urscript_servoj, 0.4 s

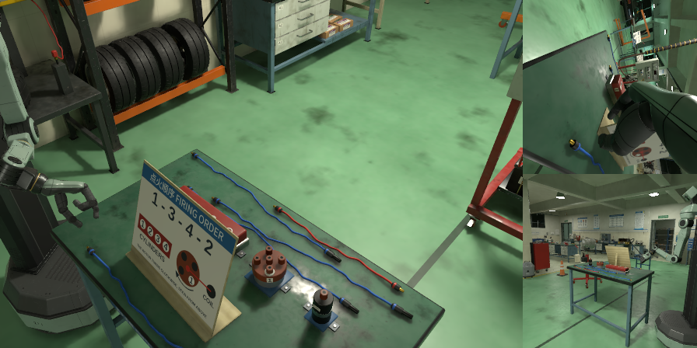R joints 56 4 105 49 -89 -114, 480 -302 906, 51 -33 -79, 59 81 4, 21, tips 20 28 148, 20 84 150, 8 53 90, -13 48 80. Torso joints 704. Base. Camera 1251 -1154 1920, -18 75 -64, 98 22 -1
servoj([0.9822, 0.0740, 1.8406, 0.8574, -1.5496, -1.9904])
rq_move(208)
set_thumb([0.020, 0.028, 0.148])
set_index([0.020, 0.084, 0.150])
set_middle([0.008, 0.053, 0.090])
set_ring([-0.013, 0.048, 0.080])
set_torso([0.704])
set_base([0.000, 0.000, 0.0000])

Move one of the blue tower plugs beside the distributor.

servoj([1.0399, 0.1415, 1.6449, 0.8680, -1.5578, -2.1940])
set_index([0.019, 0.084, 0.150])
set_middle([0.008, 0.052, 0.090])
